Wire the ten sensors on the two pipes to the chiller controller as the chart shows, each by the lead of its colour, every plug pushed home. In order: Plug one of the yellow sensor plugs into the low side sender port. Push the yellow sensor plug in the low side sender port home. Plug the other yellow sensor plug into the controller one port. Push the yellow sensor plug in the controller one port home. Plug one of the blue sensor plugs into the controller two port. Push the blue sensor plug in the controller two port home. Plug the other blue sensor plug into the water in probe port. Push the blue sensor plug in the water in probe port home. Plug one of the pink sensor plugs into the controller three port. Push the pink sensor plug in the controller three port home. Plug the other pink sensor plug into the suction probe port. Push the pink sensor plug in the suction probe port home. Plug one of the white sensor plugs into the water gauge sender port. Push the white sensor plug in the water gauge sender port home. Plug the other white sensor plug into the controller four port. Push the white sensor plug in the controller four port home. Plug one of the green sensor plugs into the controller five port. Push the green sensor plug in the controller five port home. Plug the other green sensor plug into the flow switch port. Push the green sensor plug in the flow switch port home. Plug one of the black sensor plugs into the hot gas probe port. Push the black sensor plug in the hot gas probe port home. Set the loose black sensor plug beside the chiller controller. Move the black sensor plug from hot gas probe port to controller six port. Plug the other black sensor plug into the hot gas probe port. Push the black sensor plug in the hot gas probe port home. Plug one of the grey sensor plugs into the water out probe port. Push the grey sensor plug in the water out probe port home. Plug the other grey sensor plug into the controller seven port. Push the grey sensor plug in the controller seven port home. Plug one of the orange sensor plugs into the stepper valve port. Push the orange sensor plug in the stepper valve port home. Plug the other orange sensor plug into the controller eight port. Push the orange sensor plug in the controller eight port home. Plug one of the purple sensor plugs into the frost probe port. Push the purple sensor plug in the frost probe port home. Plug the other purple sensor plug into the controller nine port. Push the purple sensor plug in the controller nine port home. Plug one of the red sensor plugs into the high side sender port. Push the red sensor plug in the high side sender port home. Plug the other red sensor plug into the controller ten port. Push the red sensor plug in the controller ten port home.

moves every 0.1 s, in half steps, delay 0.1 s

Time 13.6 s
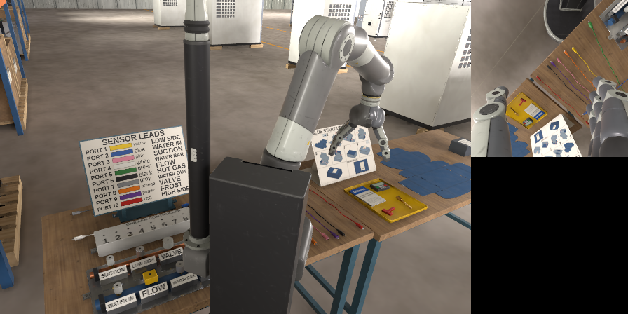C527 R612629517500600500406500534152t500408676i530590678m500590678r470590678e550529446

hold
B500500502
B500500507
B500500515
B500500523
B500500529
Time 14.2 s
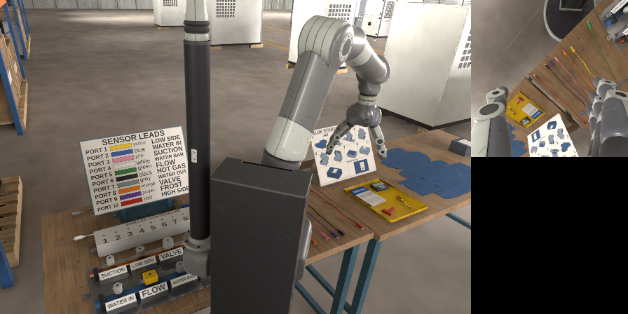C527 R608629520500600500404500530152t500408676i530590678m500590678r470590678e549529447

R498500500 B500500536
B500500542
B500500548
R498500502 B500500554
B500500560
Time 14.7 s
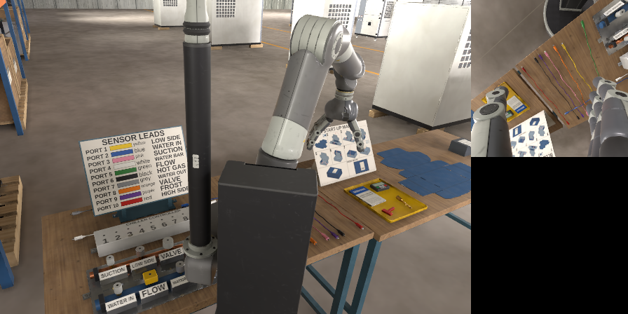C527 R592629532500600500401500515152t500408676i530590678m500590678r470590678e546529450

B500500564
B500500568
B500500572
B500500575
B500500577
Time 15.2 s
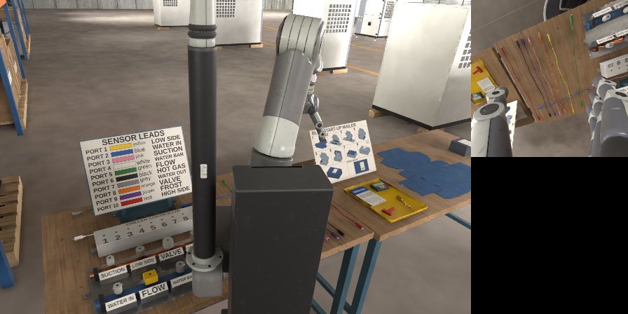C527 R556629547500600500401500486152t500408676i530590678m500590678r470590678e535529456

B500500580
B500500581
B500500582
B500500582
B500500581
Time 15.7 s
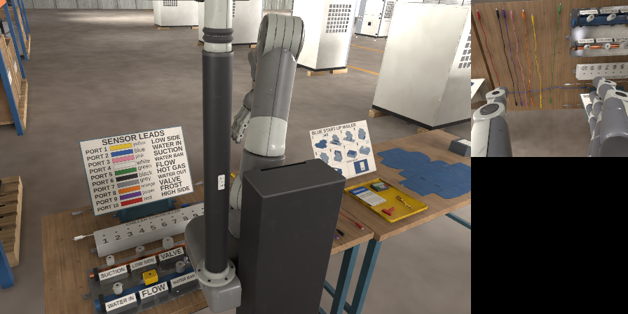C527 R519629552500600500409500458152t500408676i530590678m500590678r470590678e526529458

B500500579
B500500577
B500500575
B500500572
B500500568
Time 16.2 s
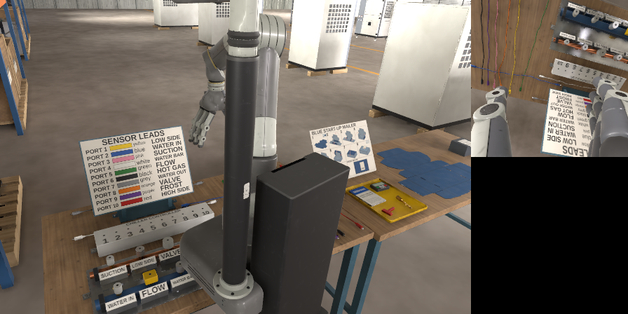C527 R480629544500600500426500433152t500408676i530590678m500590678r470590678e514529457

B500500563
B500500559
B500500553
B500500547
B500500541
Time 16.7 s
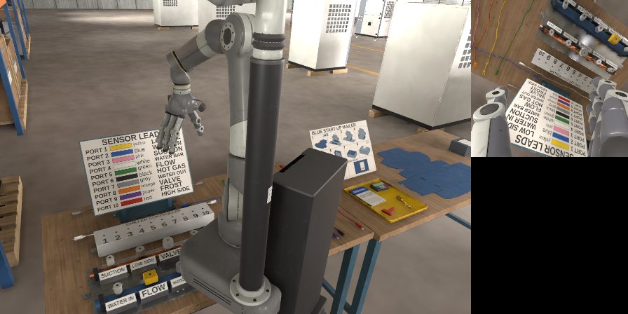C527 R452629531500600500443500418152t500408676i530590678m500590678r470590678e506529454

B500500535
R502500502 B500500528
B500500521
B500500513
B500500506
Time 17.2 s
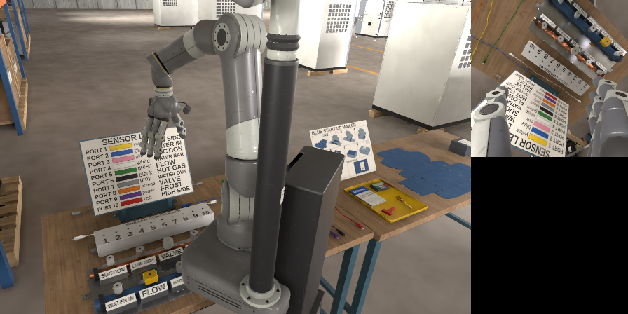C527 R441629523500600500452500412152t500408676i530590678m500590678r470590678e502529452

B495500502
B484500500
B470500499
R508496497 B458500499
B449500500
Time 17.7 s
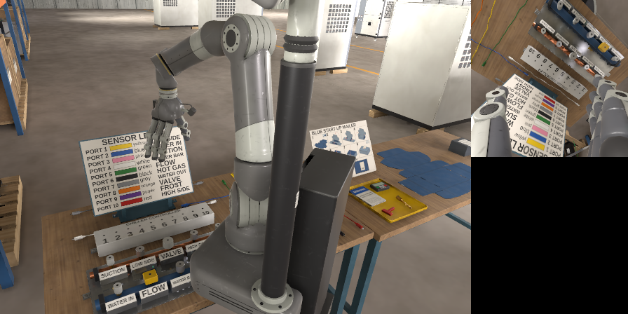C527 R451629517500600500453500412152t500408676i530590678m500590678r470590678e512529446

B444500500
B441500500
B443500500
B449500500
B458500500
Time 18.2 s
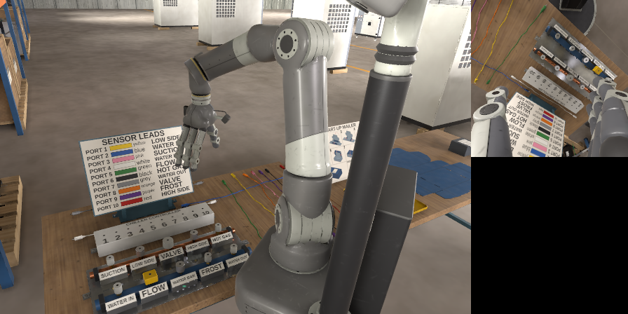C527 R476629503500600500453500412152t500408676i530590678m500590678r470590678e535529434

B469500500
B482500500
B494500497
B500500488
B501500474
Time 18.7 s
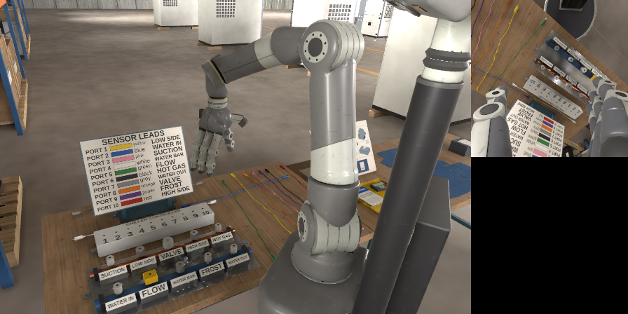C527 R487629498500600500452500412152t500408676i530590678m500590678r470590678e548529427

B500500461
R504498501 B500500449
R502500502 B500500439
B500500433
R502500502 B500500430
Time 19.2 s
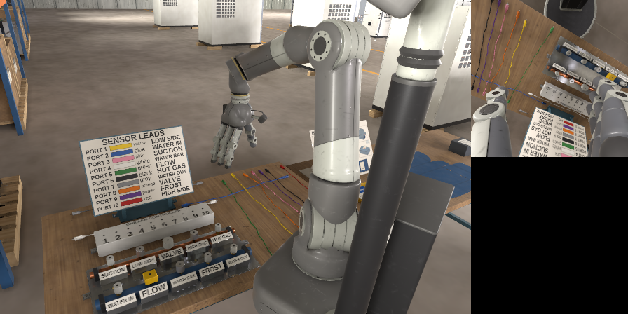C527 R507629512500600500437500422152t500408676i530590678m500590678r470590678e553529430

B500500429
B500500431
B500500436
B500500444
B500500454
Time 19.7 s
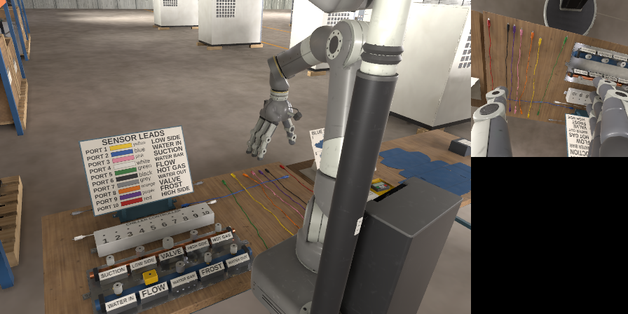C527 R543629525500600500418500443152t500408676i530590678m500590678r470590678e564529433

R498500498 B500500467
B500500480
hold
R498500498
R498500500
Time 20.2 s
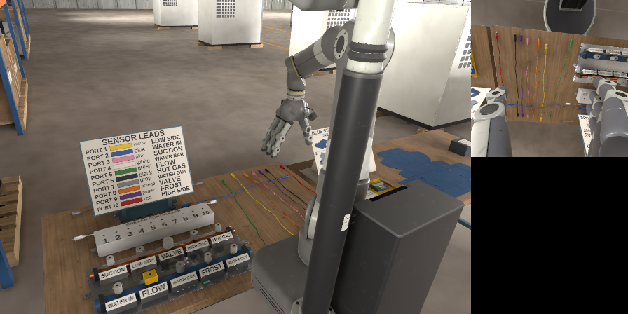C527 R552629526500600500414500449152t500408676i530590678m500590678r470590678e567529433

hold
hold
hold
R500494500
R500484500e500484500
R500472500e500468502
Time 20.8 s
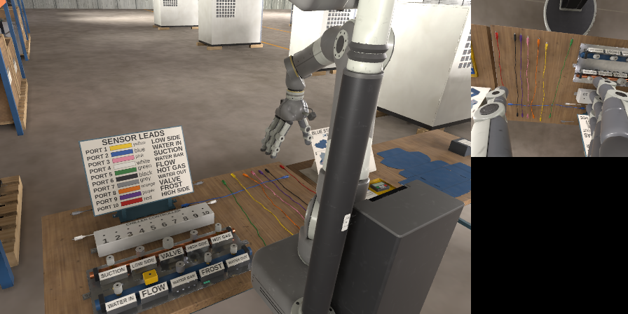C527 R551629526500600500414500449152t500408676i530590678m500590678r470590678e567529433

R500460500e500460500
R500450500e499460496
R500450500e499460496
R500458498e500460500
R500462500e500460500
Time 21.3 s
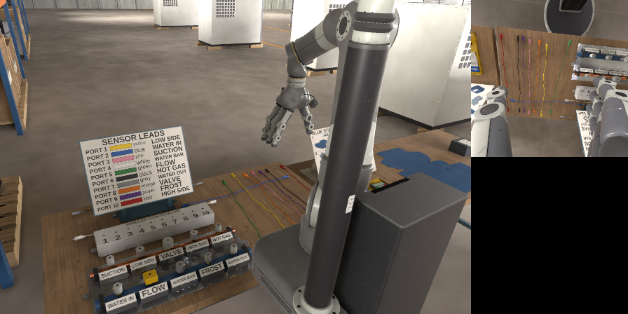C527 R551617526500600500414500449152t500408676i530590678m500590678r470590678e567519433

R500464500e500460500
R500462500e500460500
R500460500e500460500
R500460500e500460500
R500462500e500460500
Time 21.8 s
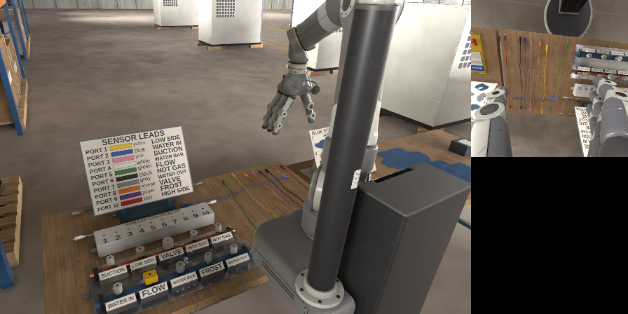C527 R551605526500600500414500449152t500408676i530590678m500590678r470590678e566505433

R500462500e500460500
R500464500e502460502
R500474500e503462504
R500488500e500478502
hold
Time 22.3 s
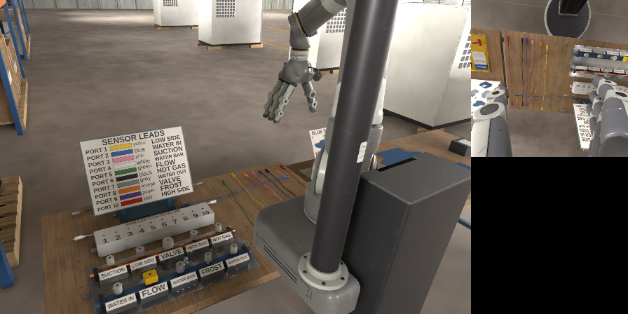C527 R551596526500600500414500449152t500408676i530590678m500590678r470590678e567497433

hold
hold
hold
hold
Ri500504499r500504499
Ri500514494r500514494
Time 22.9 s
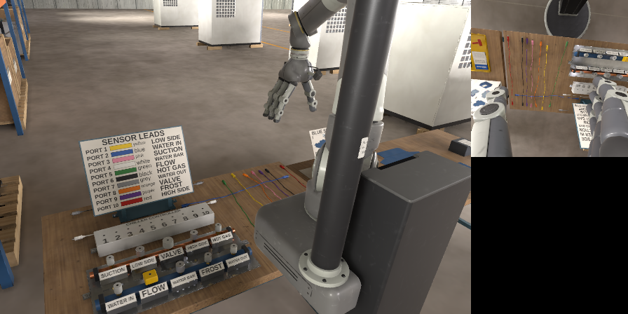C527 R551596526500600500414500449152t500408676i530590678m500590678r470590678e567496433

Ri500522488r500522488
Ri500520488r500522487
Ri500516489r500516489
Ri500515489r500513490
Ri500511491r500506495
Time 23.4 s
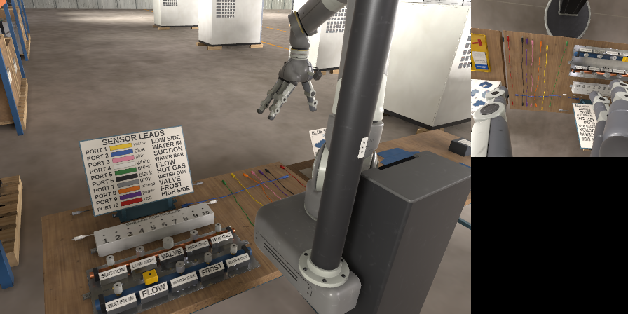C527 R551596526500600500414500449152t500407676i530615664m500590678r470617664e567496433

Rr500509492
Rt500502500m500499500r500506495
R498504498500502500500t500510500m500490500
R493510495498506498500t500512500m500488500
R486520492493514497500t500511499m500489499
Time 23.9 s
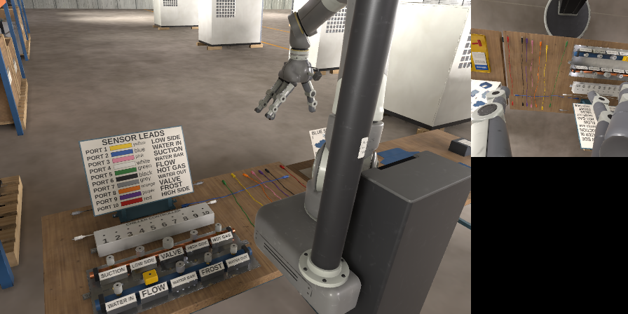C527 R550597525500600499413500451143t500415677i530625657m500581679r470624657e567496434

R480530489491520495500t500509499m500490499
R478534490491526495500t500507500m500489500
R478536488489530496500t500507500m500488500
R477536486487532496500t500507500m500488500
R480536489485532496500t500507500m500488500
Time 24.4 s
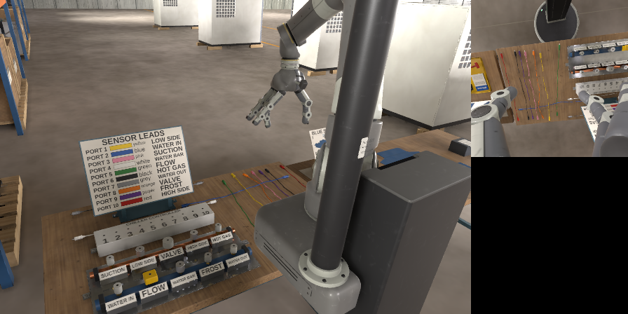C527 R545606522503599490404500472117t500426676i530625657m500566678r470625657e567498440

R480534491486532498500t500507500m500488500
R478534490486532498500t500508500m500488500
R480534487486532500500t500509499m500488498
R480534487488532500500t500509500m500488493
R480534489488532502500t500510500m500488488
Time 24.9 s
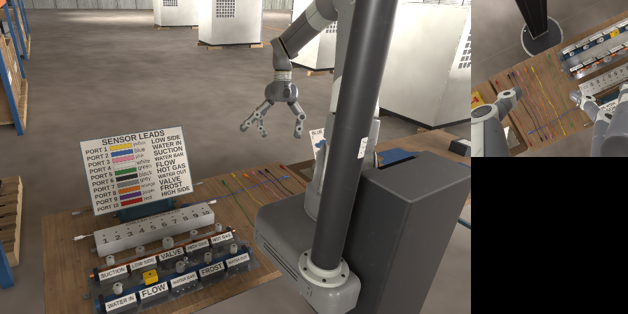C527 R539615519499597476400500504088t500436676i530625657m500548677r470625657e567503451

R480534489486532502500t500510500m500487484
R482534489487532504500t500510500m500489489
R480534489487532504500t500509499m500490494
R482534487487532504500t500511491m500491498
R482534487489532506500t500512487m500494499
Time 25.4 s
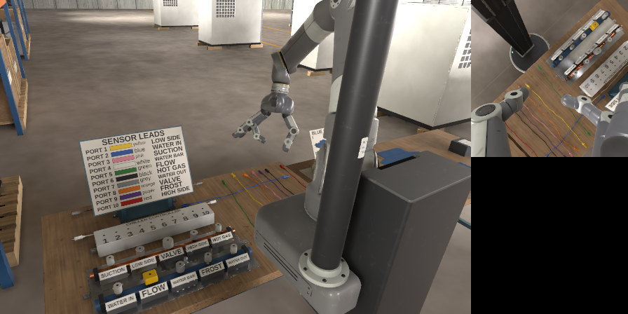C527 R533626515486592464407501537053t500452674i530625657m500528660r470625657e568508461

R482534487489534508500t500512484m500495500
R482534487489532508500t500512488e521516519
R482534487489532508500t500509493m500498500e521516517
R482534487490532510500t500507498
R482534487490532512500t500505500
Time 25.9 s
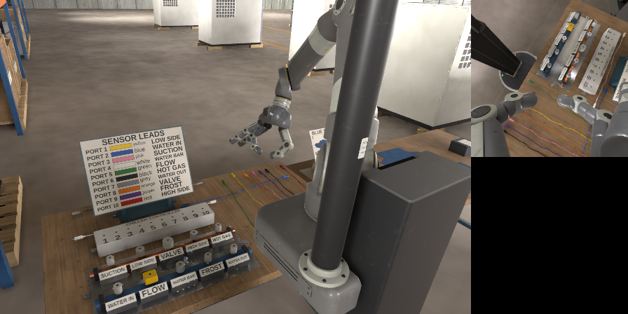C527 R527636512468587461424501564032t500469657i530625657m500524660r470625657e573513466

R482534487492534512500t500505501
R484534487492534512500t500504500i500499501m500498499
R483534485492532512500t500501500i500501500m500499500
R481534485494532511500i500500501m500498500
R481534485494534513500t500501500m500501500
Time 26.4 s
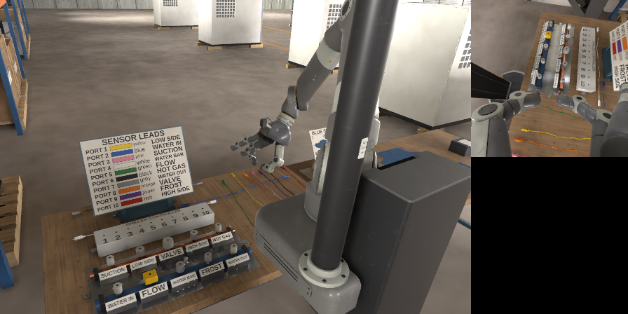C527 R521645508448579468448501585026t500473658i530625657m500522660r470625657e578516469

R481536485494534513500i500499500m500501500
R481538485496532513500t500502500i500501499
R479536483498528513500
R481534483498524511500
R484528487499516506500
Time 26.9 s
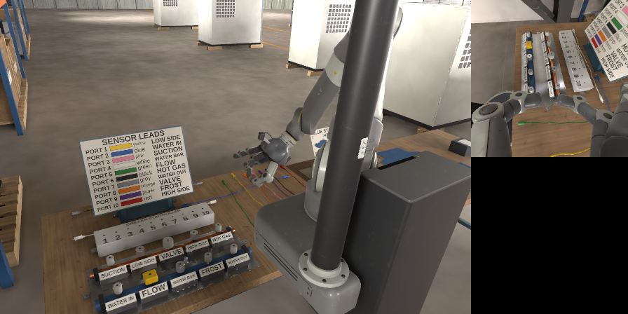C527 R515654504433571480472500596026t500474658i530625656m500523660r470625657e585520472

R488522492501510504500
R493512495
hold
hold
hold
R500500500
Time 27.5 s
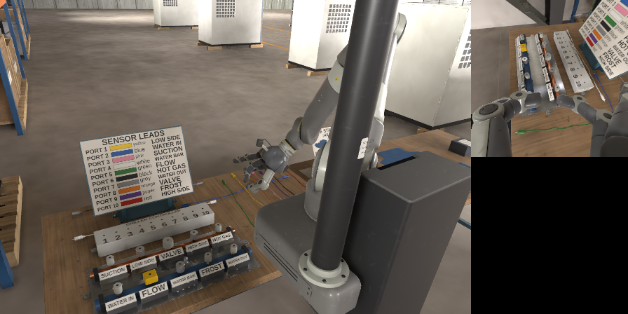C527 R513658503430570484478500598025t500474658i530625656m500523660r470625657e590524474

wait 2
R504504501501502496500
R510508500503502491500
R516512499504500485500
R520518501506500477500
R522520500507502470500
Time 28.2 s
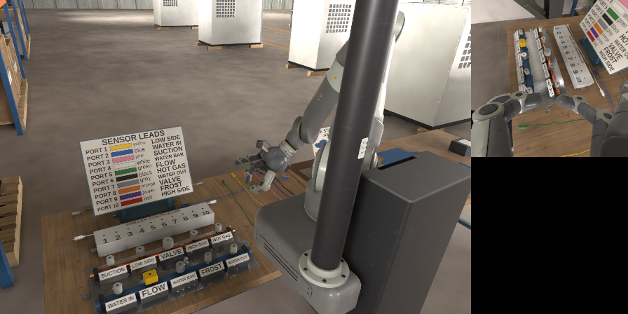C527 R516660503435574486479500598025t500474658i530625656m500523660r470625657e587522473

R522520500508504466500
R522518500510504464500
R520518501508504464500
R520518501508504464500
R520518501508504464500
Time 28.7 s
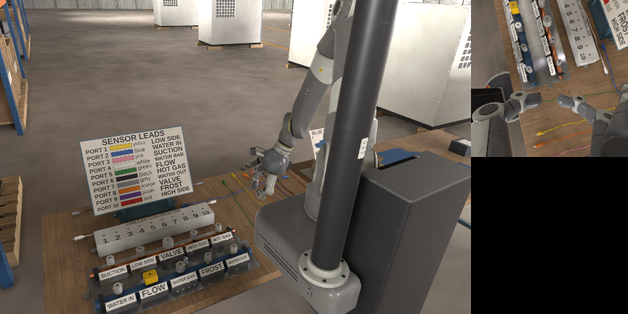C527 R523666503460591494482498598025t500474658i530625656m500523660r470625657e570514469

R520518501508504464500e414488484
R518518501508506466500e414496486
R518518501507508470500e408500485
R518518501505508471500e404506486
R518518501505508471500e402514484
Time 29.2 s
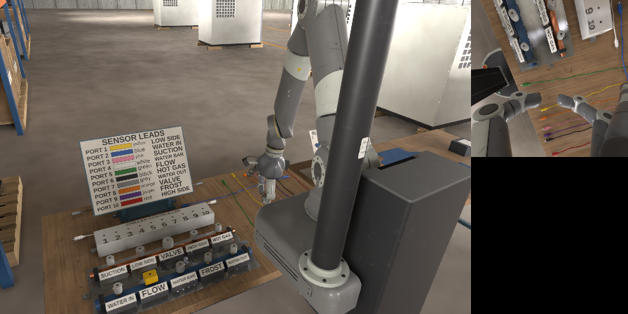C527 R529672504488599502487497599025t500474658i530625656m500523660r470625657e548512465

R518520501505510469500e398522483
R520522501505512469500
R525524502505514469500
R527526504504516467500e389550482
R527526504503520469500e398558485
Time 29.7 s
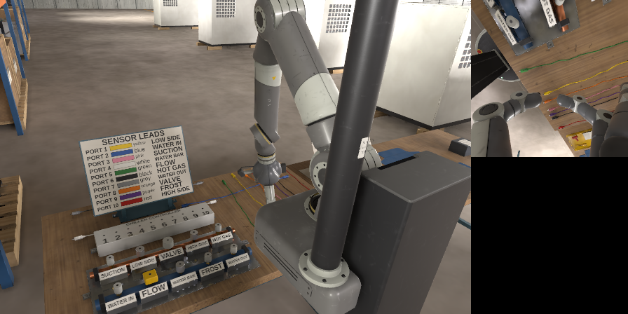C527 R535677504516599505497495600025t500474658i530625656m500523660r470625657e522518462

R529528503501522471500e405566488
R529528503501524471500e418568494
R529528503500526474500e431570502
R531528505498528478500e447568509
R531528505499530480500e462566517
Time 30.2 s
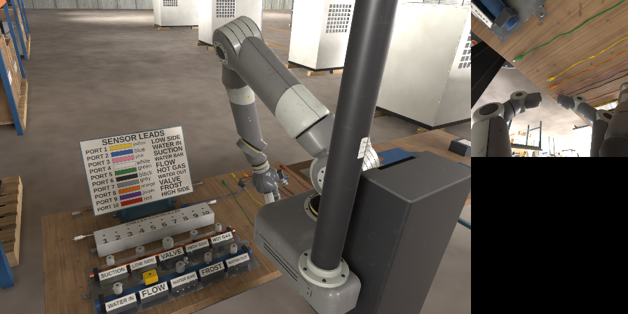C527 R544685505541591499518493598025t500474658i530625656m500523660r470625657e499535460

R529528505497530482500
R529526505498530486500
R529526505498532488500
R531526505498534490500
R529524505499534492500
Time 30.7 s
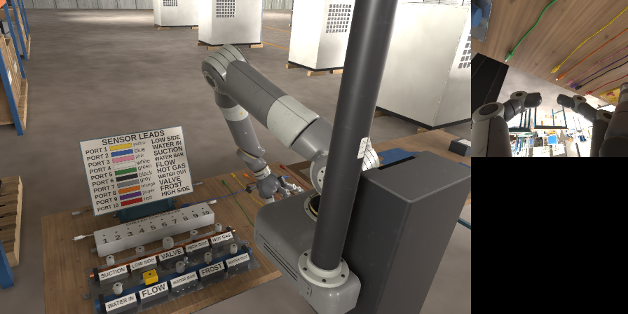C527 R552692506552583483545490589025t500474658i530625656m500523660r470625657e494552468

R529524505497534494500
R529524505497534496500
R529522505499534496500
R529522505499534496500
R531524503497534496500
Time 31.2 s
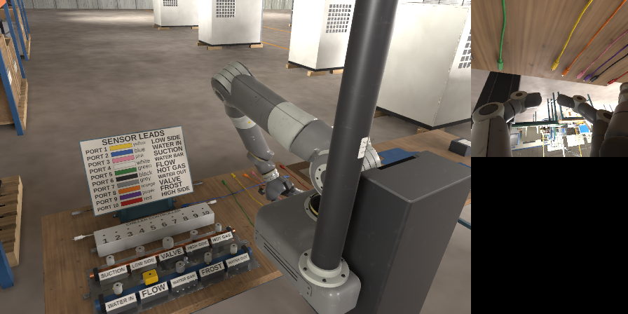C527 R561699507548580464572488569025t500474658i530625656m500523660r470625657e500564480

R533526503498530498500
R531526505500524498500
R525520504500516498500
R516514501500510500500
R508506501
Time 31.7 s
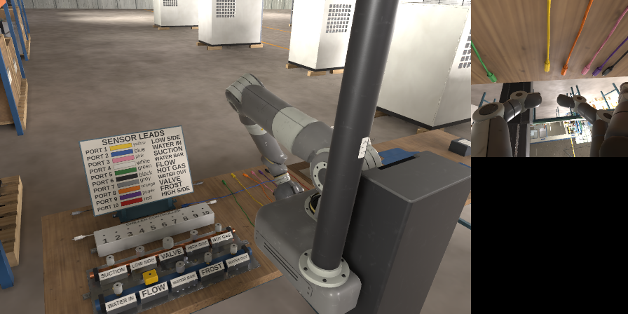C527 R569705508539578451587487548025t500474658i530625656m500523660r470625657e509574489

hold
hold
R500500500
hold
hold
R500510498
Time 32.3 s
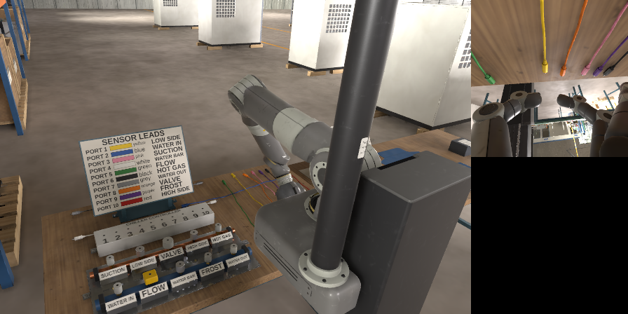C527 R570706508538578450588487547025t500474658i530625656m500523660r470625657e511575490

R500522498
R502538498
R502550498502500500500
R500558498
R498556498
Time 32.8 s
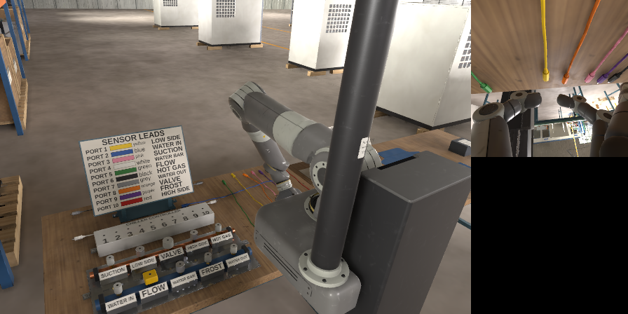C527 R570716508538578450588486546025t500474658i530625656m500523660r470625657e512584492

R500544498
R502528500
R500516500
R500508502
R500506502
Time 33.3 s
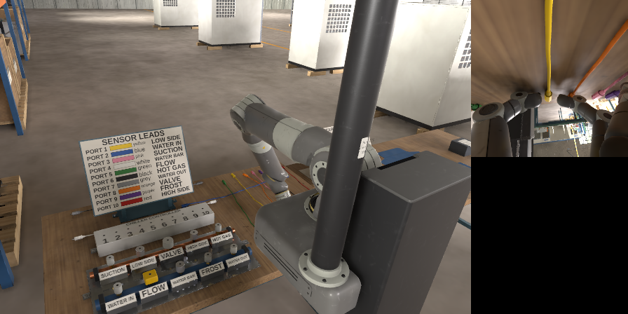C527 R570725507538578450588487546025t500475657i530625656m500523660r470625657e513590493

Rt500499501
Rt500499502
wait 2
Rt500504501m500495500
hold
Rm500495500
